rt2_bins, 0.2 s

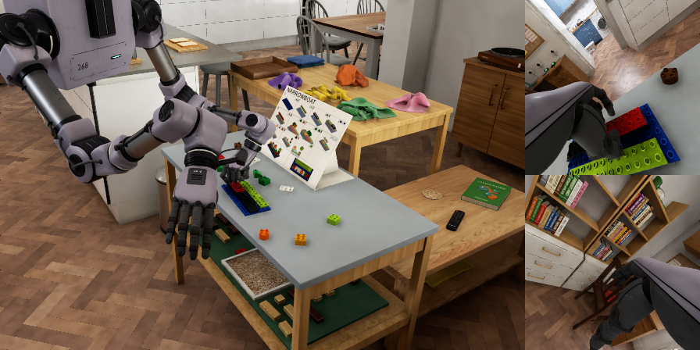R 662 -347 341, 5 -29 -96, 52 -81 27, 96, tips 15 -12 123, 26 105 124, 5 106 125, -16 106 122, -40 102 103. L 301 342 44, 0 0 -100, 45 89 0, 12, tips 15 -27 108, 23 -66 109, 5 -43 74, -11 -40 66, -27 -38 60. Base. Camera 1122 -944 869, -43 78 -46, 87 49 1

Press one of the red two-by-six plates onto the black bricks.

0 128 128 128 128 128 128 0 128 128 128 128 128 128 128 128 128 128 128 128 128 128 128 128 128 127 128 128 128 231 128 129 127 128 127 127 128 128 128 128 128 128 128 128 128 128 128 128
